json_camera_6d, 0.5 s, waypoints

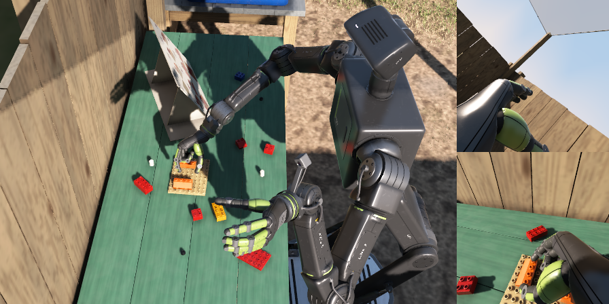R -135 58 1880, -5 98 19, -100 -6 5, 27, tips 15 18 124, 15 76 125, 6 44 74, -10 40 66, -22 39 59. L -7 127 1083, -98 -4 -21, -17 -45 88, 96, tips 15 12 123, 21 -106 124, 4 -106 125, -13 -107 122, -28 -104 102. Base. Camera 1512, 2 -67 -74
{"right": {"position": [-0.135, 0.058, 1.880], "rotation": [-0.057, 0.184, -0.981, -0.997, -0.062, 0.047], "gripper": 0.027, "thumb": [0.015, 0.018, 0.124], "index": [0.015, 0.076, 0.125], "middle": [0.006, 0.044, 0.074], "ring": [-0.010, 0.040, 0.066], "little": [-0.022, 0.039, 0.059]}, "left": {"position": [-0.007, 0.127, 1.083], "rotation": [0.125, -0.893, -0.433, -0.169, -0.449, 0.877], "gripper": 0.096, "thumb": [0.015, 0.012, 0.123], "index": [0.021, -0.106, 0.124], "middle": [0.004, -0.106, 0.125], "ring": [-0.013, -0.107, 0.122], "little": [-0.028, -0.104, 0.102]}, "base": [0.000, 0.000, 0.000]}

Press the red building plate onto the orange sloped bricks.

{"right": {"position": [-0.135, 0.048, 1.869], "rotation": [-0.057, 0.182, -0.982, -0.997, -0.064, 0.046], "gripper": 0.027, "thumb": [0.014, 0.019, 0.124], "index": [0.014, 0.075, 0.125], "middle": [0.006, 0.044, 0.074], "ring": [-0.010, 0.040, 0.065], "little": [-0.021, 0.039, 0.059]}, "left": {"position": [-0.007, 0.127, 1.083], "rotation": [0.126, -0.892, -0.433, -0.170, -0.450, 0.877], "gripper": 0.096, "thumb": [0.015, 0.012, 0.123], "index": [0.021, -0.106, 0.124], "middle": [0.004, -0.106, 0.125], "ring": [-0.013, -0.107, 0.122], "little": [-0.028, -0.104, 0.102]}, "base": [0.000, 0.001, 0.000]}
